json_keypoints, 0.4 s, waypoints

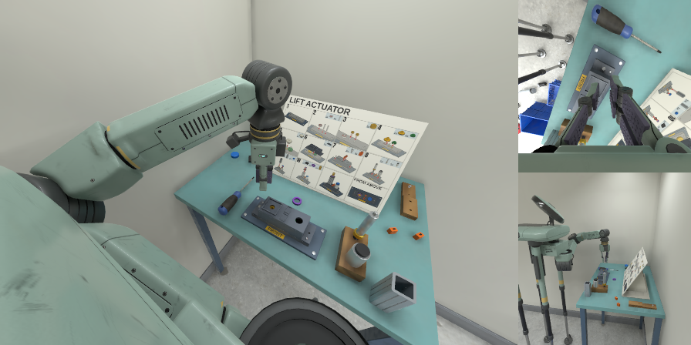R 510 212 147, 1 0 -100, 89 46 1, 18. Base. Camera 225 45 486, 62 39 -68, 54 -84 0
{"arm": {"points": [509.1, 211.7, 266.8, 493.2, 203.5, 146.6, 526.6, 220.7, 146.9]}, "base": [0.0, 0.0, 0.000]}

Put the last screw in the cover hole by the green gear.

{"arm": {"points": [584.5, 93.3, 306.0, 565.9, 90.0, 186.0, 602.8, 97.4, 186.0]}}
